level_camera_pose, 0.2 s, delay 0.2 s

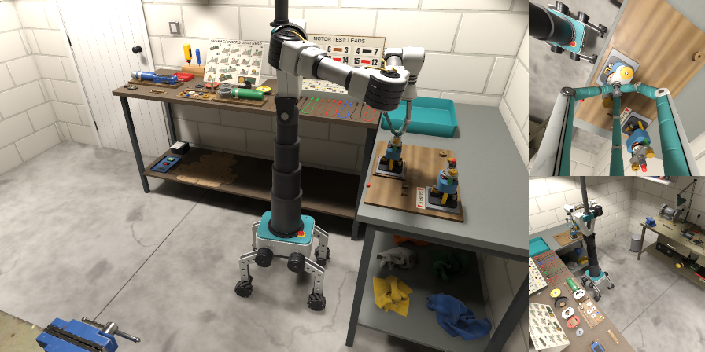R 525 631 1279, 0 100 0, 93 0 -37, 16, tips 0 -14 199, 12 7 199, -13 7 199. Base. Camera 1658, -1 54 84, 100 2 0
R631658570500600500593500463016t500500500i500500500m500500500 B500500500

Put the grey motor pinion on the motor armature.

R631660570500600500593500463001t500508498i488495496m512492495
